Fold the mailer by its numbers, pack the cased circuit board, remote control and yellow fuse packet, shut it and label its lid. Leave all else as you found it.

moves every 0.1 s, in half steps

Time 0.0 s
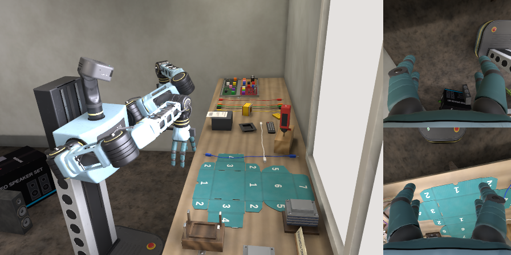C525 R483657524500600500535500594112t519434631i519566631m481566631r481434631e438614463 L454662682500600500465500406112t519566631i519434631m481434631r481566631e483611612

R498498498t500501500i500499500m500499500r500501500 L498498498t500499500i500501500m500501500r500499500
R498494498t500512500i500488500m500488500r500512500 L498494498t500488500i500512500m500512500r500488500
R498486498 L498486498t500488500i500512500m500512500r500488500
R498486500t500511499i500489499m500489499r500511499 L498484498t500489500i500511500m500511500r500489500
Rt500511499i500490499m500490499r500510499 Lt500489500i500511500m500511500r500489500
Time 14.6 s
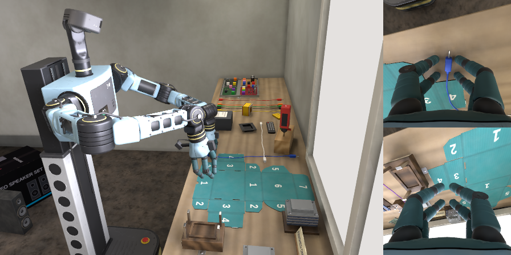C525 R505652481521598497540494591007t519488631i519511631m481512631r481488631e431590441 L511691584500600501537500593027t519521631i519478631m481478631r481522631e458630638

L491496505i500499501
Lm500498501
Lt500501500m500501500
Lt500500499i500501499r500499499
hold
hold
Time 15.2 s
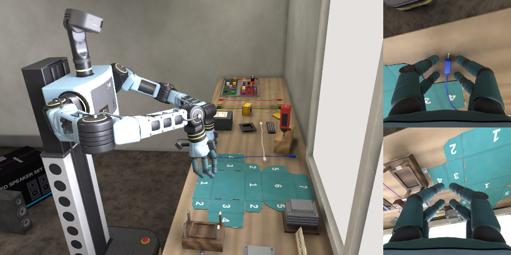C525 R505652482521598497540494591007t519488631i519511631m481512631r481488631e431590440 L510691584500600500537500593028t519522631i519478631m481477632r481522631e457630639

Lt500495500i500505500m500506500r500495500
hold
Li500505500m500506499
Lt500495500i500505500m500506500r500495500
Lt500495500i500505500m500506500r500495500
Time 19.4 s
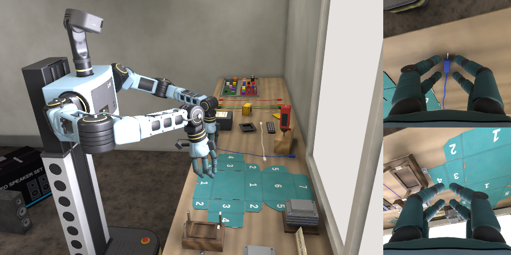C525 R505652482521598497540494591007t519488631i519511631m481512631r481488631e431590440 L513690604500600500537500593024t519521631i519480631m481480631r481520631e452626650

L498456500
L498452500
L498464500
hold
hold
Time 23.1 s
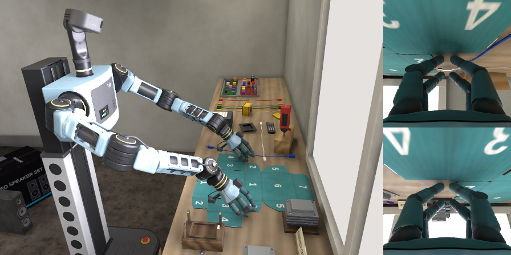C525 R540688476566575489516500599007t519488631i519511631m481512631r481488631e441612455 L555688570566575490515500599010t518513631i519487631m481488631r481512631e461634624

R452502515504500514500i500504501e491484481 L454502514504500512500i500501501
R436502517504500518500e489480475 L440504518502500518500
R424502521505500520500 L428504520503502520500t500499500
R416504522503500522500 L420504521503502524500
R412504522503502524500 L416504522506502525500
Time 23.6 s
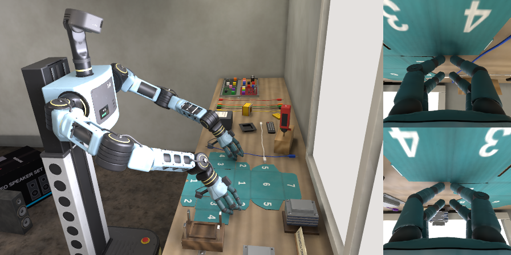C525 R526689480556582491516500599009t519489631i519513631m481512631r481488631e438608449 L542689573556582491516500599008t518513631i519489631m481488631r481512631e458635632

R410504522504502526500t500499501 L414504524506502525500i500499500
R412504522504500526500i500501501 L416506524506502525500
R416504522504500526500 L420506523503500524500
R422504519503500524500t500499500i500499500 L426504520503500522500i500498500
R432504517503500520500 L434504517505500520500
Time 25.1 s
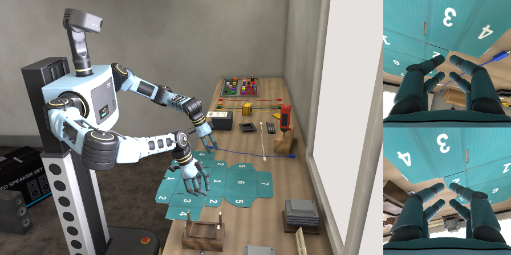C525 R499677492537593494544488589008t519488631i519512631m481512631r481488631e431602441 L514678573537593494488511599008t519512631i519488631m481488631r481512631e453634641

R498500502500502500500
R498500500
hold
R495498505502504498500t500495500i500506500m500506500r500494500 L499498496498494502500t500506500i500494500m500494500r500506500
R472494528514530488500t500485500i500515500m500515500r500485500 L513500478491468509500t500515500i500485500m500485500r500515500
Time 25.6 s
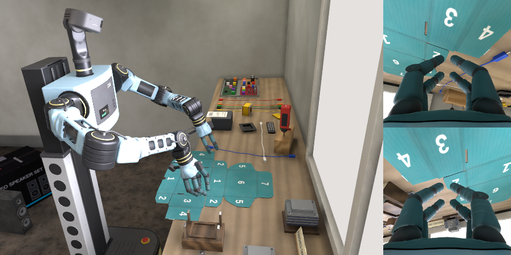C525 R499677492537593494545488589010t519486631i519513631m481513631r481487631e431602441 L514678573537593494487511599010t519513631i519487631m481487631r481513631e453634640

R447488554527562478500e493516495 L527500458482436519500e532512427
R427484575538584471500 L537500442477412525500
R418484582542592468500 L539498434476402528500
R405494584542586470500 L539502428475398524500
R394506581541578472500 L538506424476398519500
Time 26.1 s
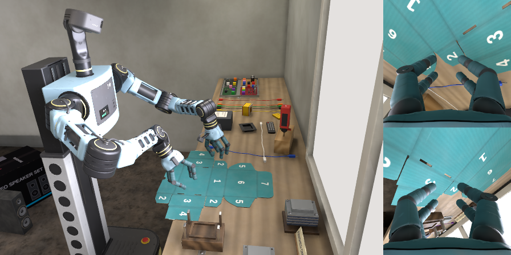C525 R485675506550586492578460549038t519473631i519526631m481527631r481473631e430609442 L521678562523597497434518573038t519527631i519473632m481473631r481526631e460636621

R382520579541568474500e509576537 L540510422478396515500
R373530576539562476500 L536512422481400511500
R369534577539560478500 L525510444487428506500
R375540572537556479500 L512510470
R412562552526540482500e488586558 L503530492
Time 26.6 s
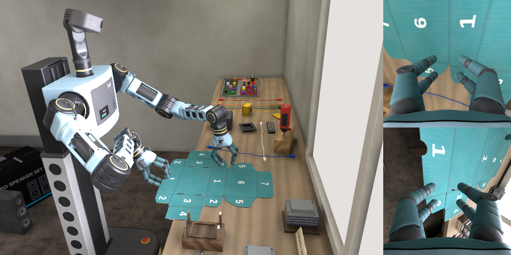C525 R458682523561579489579439492038t519473631i519527631m481527631r481473631e431628452 L528681548516599497403516519038t519527631i519473632m481473631r481527631e463634602

R455582528e485556538 L500552500
R499572508e492524515 L498560502
R526548496502500498500e498504498 L500550500
R541518492e505488491 L498530500
R545500490 L498514500
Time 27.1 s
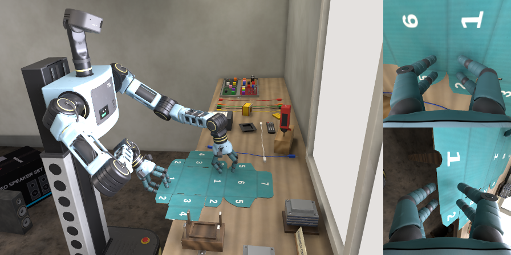C525 R459693524563577488575436486038t519473631i519527631m481527631r481473631e430635457 L528690548517599497403517518037t519526631i519473632m481473631r481526631e461636600

R533478493
R522456495500500502500 Lr500502501
R516422498501500506500 Lt499502501
R520394497501500508500e520456483 Lr500503501
R533372493501500510500t500501500e526442482 Lt499503501
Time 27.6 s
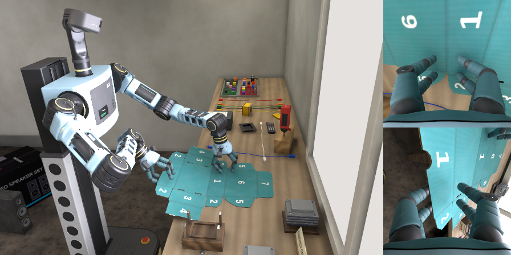C525 R464682523561578489577438485038t519472631i519527631m481527631r481472631e432629454 L527690548516599497403516518037t518526630i519473632m481473631r481525630e461635600

R549364491501500510500e528434484 L500510502
R569366488501500510500 Lt500503502r500504502
R587374484501500510500t500501499
R601388482502500512500 Lt500504502
R610404479502500512500t500502499r500502500 Lr500504501
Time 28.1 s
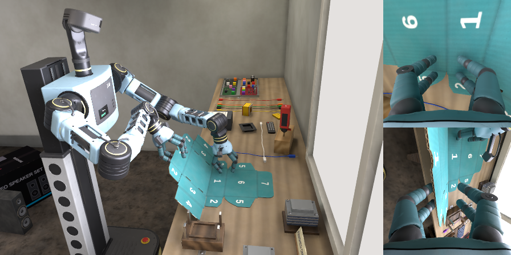C525 R478656520555583490582444485038t519472631i519527631m481527631r481472631e437616451 L527689548516599497403516518037t518526631i519473632m481473631r481526631e461635600

R612424481503500510500 Lt500504501r500505501
R608442481503500508500e519462509
R595460483503500506500e518470512 Lt500504501
R577474485501500504500e516478514 Lr500505501
R549484491t499502500e509488509 Lt500504501
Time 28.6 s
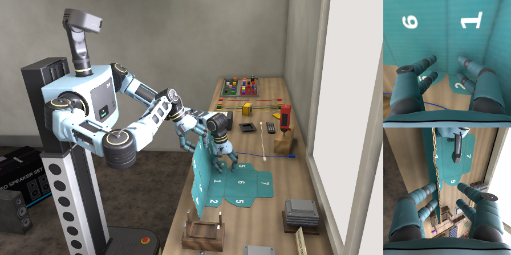C525 R501644516548587491586451484038t519473631i519527631m481527631r481473631e441609453 L528689548516599497403516518037t518526631i519473632m481473631r481526631e461635600

R520494495r500502499
R471508506499500496500 Lr500505501
R427522514499500494500t500501500 Lt500505501
R392542521499500492500r500501500
R376558523499500490500r500499501e478536485
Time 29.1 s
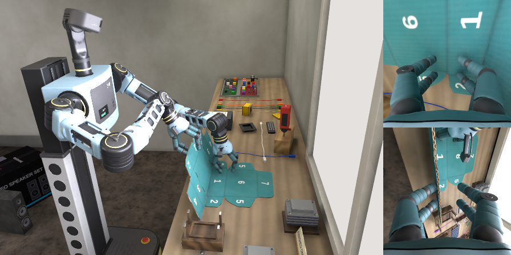C525 R490647518552585491584448484037t518474631i519527631m481527631r481474631e439611452 L528689548516599497403516518038t518527631i519473632m481473631r481526631e461635600

R378576523499500490500e479542491 Lr500506501
R390584521499500490500t501500501r500499500e482546500
R412584518499500492500t501499501e485546506
R431576515499500494500 L496508503t500505500
R451560511 L492484503
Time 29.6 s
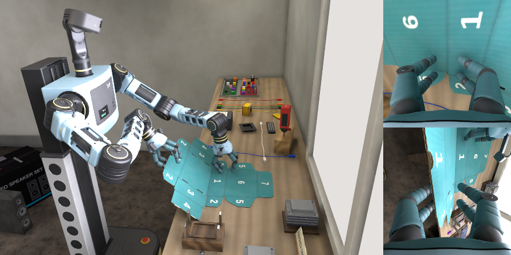C525 R471664522558581490580442485038t519473632i519527631m481527631r481473631e436620451 L528689548516599497403516518038t518527631i519473632m481473631r481527631e461635600

R465548507500500498500t500500499 L481458507
R475540506498500498500 L449438511502506500500
R475542506497500496500 L417438513502518502500t500498500r500498500
R475556506499500494500 L411462510505546507500t500496500r500496499
R473574506499500494500e487530508 L426486504510576513500
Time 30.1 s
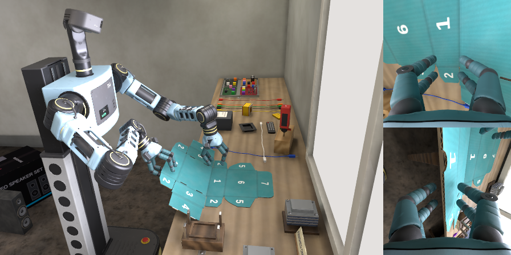C525 R466673523559580489578440485038t519473631i519527631m481527631r481473631e434625453 L517680549516599496405516528040t518529631i519473632m481473631r481530632e459640608

R478590503499500494500e485532510 L441504496513598518500r500497499
R482594502499500494500e486534512 L449512493515608520500
R488580502499500494500e487530512 L455516492513612518500
R492560501 L459522496510612513500
R496534501 L468532500505612509500
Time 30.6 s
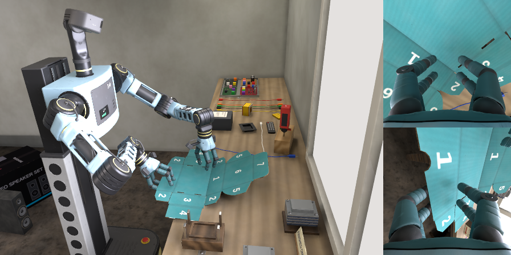C525 R463691523563577488575436486038t519473631i519527631m481527631r481473631e431632455 L505683548501600500457501590038t518527631i519473632m481473631r481527631e461638610

L476540503503610504500
L484544504500594502500
L490546501500572502500
L496536501500544500500
L498526500
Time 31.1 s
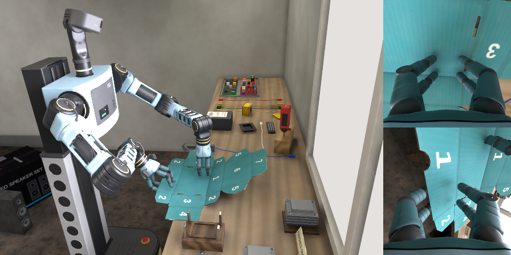C525 R463692523563577488576436486038t519473631i519527631m481527631r481473631e430633455 L503691548500600500510500600038t519527631i519473631m481473631r481527631e461637612

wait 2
R502500502
Rt499501501
Rr500501500
Lm500499501r500499501
Rt500501500
R500498500
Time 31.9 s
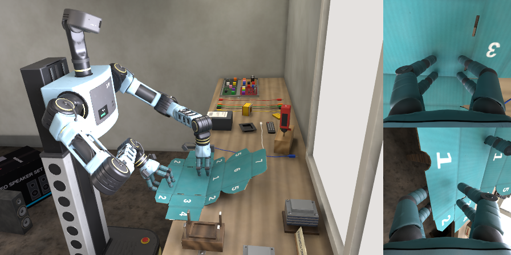C525 R463692523563577488575436486038t518473632i519527631m481527631r481473631e430633455 L503691548500600500513500599038t519527631i519473631m481474631r481528631e461637611

R496486499500498502500t500501499 Lm500498501
R491472495501498506500
R497450494502498512500
R509434495502500516500
R531426494503500520500t501502500r500502500e516456482
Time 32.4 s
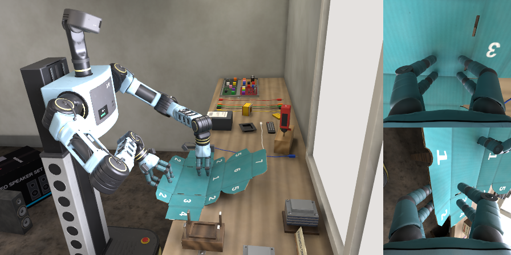C525 R463684522558581490580441486039t518472631i519527631m481527631r481471631e431630453 L503691548500600500513500599038t519527631i519473631m481474631r481527631e461637612

R549428491503500522500e520450483
R569444488505500522500e518450487 Lt499501501r500498500
R581466489505500522500t500504499r500504500
R583492489505500520500r500505499 Lm500497500
R579512487505500520500r500506499
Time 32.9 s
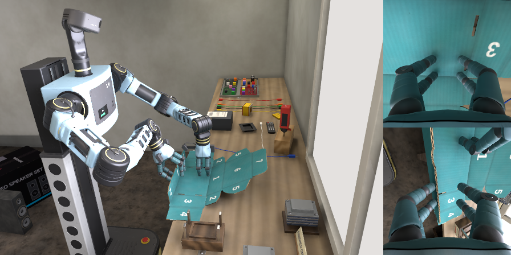C525 R475676520546588492587453485039t519471631i519527631m481527631r481471632e434621450 L503691548500600500513500599038t518527631i519473631m481473631r481527631e461637611

R569530488504500518500t500504499
R557538490504500516500 Li500500501
R544540494502500514500
R530534496501500510500
R520526497501500508500t500499501
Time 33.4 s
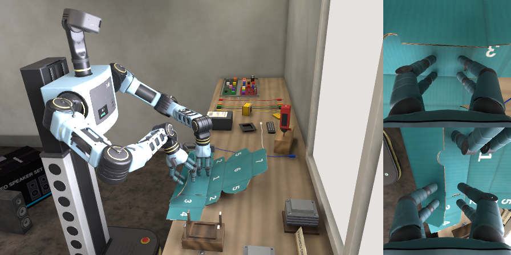C525 R485682519534594494592465484035t519475630i519527631m481527631r481475630e436621453 L503691548500600500513500599038t518526631i519473631m481472631r481527631e461637611

R512518498r500500501 Lt500502501
R500506500t500498501r500499501 Lm500499501
R488494502 Lm500500501
R472484504500500498500t500497501r500498501
R458478506500500502500 Lt500502501
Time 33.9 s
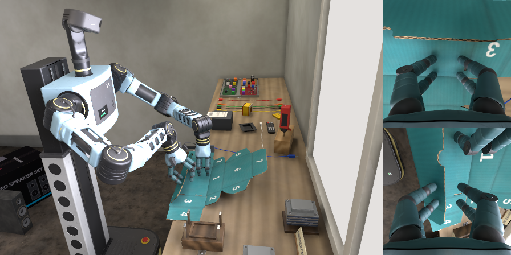C525 R483680519533594495593467484038t519473631i519527631m481527631r481475631e436621452 L503691548500600500513500599038t518527631i519473631m481472631r481527631e461637611

R450480503501500508500r500498501e494490487
R447488497502500514500r500498501
R443498482502500518500 Lm500501500
R444506471503500520500t500501500 Lt500503500
R458508473502500516500
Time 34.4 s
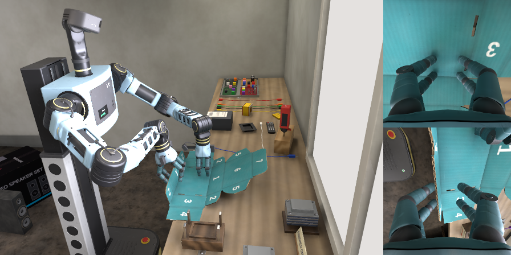C525 R471678516523597496596477483038t519473631i519527631m481527631r481472632e432620448 L503691548500600500514500599038t518527631i519473631m481472631r481527631e461637611

R476506485r500501499
Lt501502501
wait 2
Li500499501m500501500
hold
Li500498501
R505502503
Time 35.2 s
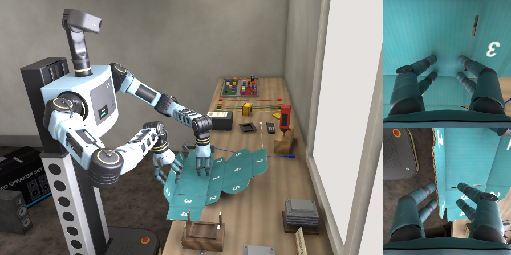C525 R469679515520598497596479483037t519473631i519527631m481527631r481473631e431620446 L503691548500600500514500599038t519527631i519474631m481473631r481527631e461637611

hold
hold
hold
hold
R491518447502500512500
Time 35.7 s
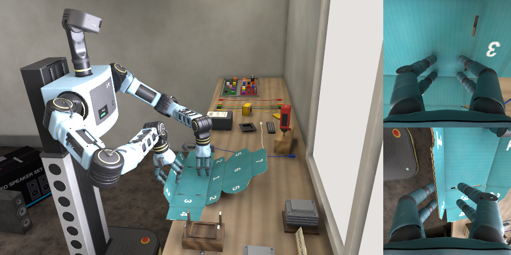C525 R469679515520598497597480483037t519473631i519527631m481527631r481473631e431620446 L503691548500600500514500599038t519527631i519473631m481472631r481527631e461637611

R482534399503500522500
R476534386505500520500 Lm500502501
R480520410 Lm500502500r500498500
R504500441
R531486463 Li500497500r500497500
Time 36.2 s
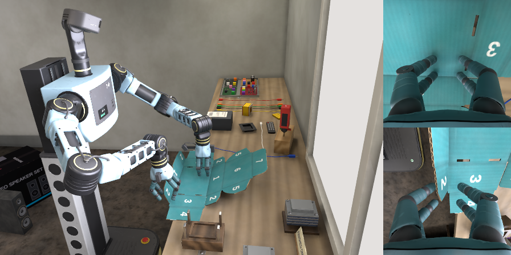C525 R467683496511599499598489483037t519473631i519527631m481527631r481473631e418617436 L503691548500600500514500599038t519527631i519474631m481473631r481527631e461637612

R558480480e521484507
R570478496 Lm500502500
R573478518 Li500497501
R568478539t500501499
R551480560500500502500
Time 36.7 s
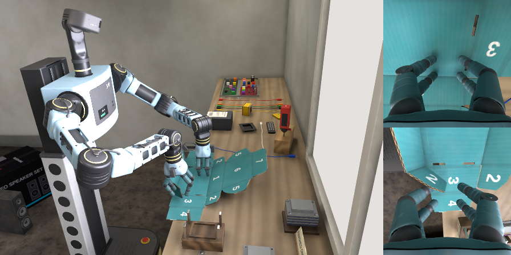C525 R479680497510599499598490483039t519472632i519527631m481527631r481473631e425615440 L503691548500600500514499599038t519527631i519473631m481473631r481527631e461637611

R528486571501500504500
R505492578501500508500t500502500
R484500577502500512500
R471508569502500514500t500501500
R465514555502500514500
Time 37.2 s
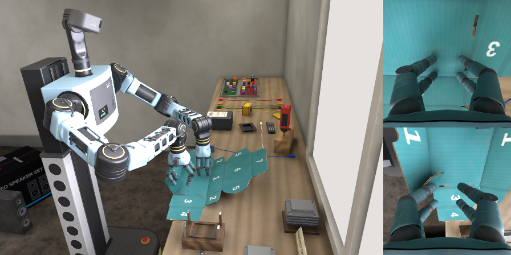C525 R479678513503600500599497483036t519474631i519527631m481527631r481473631e435618450 L503691548500600500514500599038t519527631i519473631m481472631r481527631e461637611

R469514539 Lt500503501
R479512523t500499500 Lm500503500
R489508510
R500502500
R523492477499500494500t500498500e496484486
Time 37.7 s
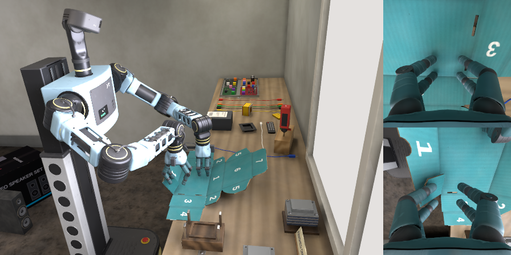C525 R476680516500600500599500483037t519474631i519527631m481527631r481473631e436620452 L503691548500600500514500599038t519527631i519473631m481472631r481527631e461637611

R544482450498500488500 Li500496501
R552482422498500484500
R547488405498500486500
R546500391500500498500 Lr500498500
R553512384502500514500
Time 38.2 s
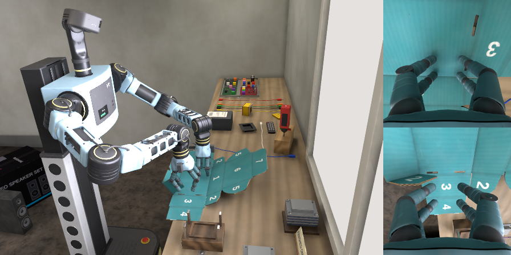C525 R485678501507600499598493483038t519472631i519527631m481527631r481473631e431615444 L503691548500600500514500599038t519527631i519473631m481472631r481527631e461637611

R569524388504500532500t500501500 Lm500504500
R585534399505500540500
R597552430504500532500
R598566464
R572554508
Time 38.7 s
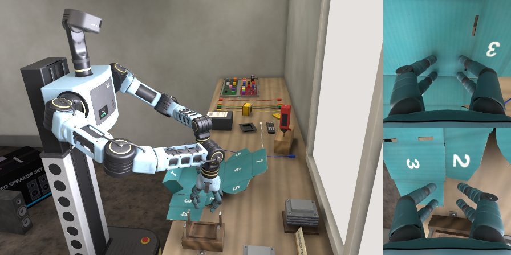C525 R502686482486599504598515483037t519473631i519527631m481527631r481473631e439617455 L503691548500600500514500599038t519527631i519473631m481473631r481527631e461637612

R540530539
R508498541 Li500496502
R486476532e496488486
R475456526
R470446530
